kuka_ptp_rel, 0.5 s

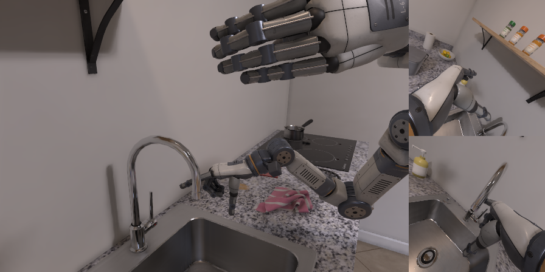R joints -3 27 26 124 24 -68 16, 451 -372 1090, 41 -2 -91, 85 -34 39, 81, tips 15 -12 123, 29 133 108, 5 34 94, -9 31 90, -19 33 83. L joints 102 16 -56 111 38 -94 140, 473 -71 1472, 55 -78 -29, -82 -57 -3, 96, tips 15 12 123, 21 -106 124, 4 -106 125, -13 -107 122, -28 -104 102. Torso joints 714. Camera 596 222 1455, -20 -94 -29, -98 21 -1

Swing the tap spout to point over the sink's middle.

R: PTP_REL {A1 9.44, A2 -8.33, A3 -13.88, A4 0.66, A5 -23.80, A6 -8.33, A7 11.16}
R: GRIP(81.5)
R: SET_index({index_x 3.7, index_y 0.9, index_z -1.8})
L: PTP_REL {A1 0.03, A2 -0.05, A3 -0.01, A4 0.00, A5 -0.01, A6 -0.05, A7 0.02}
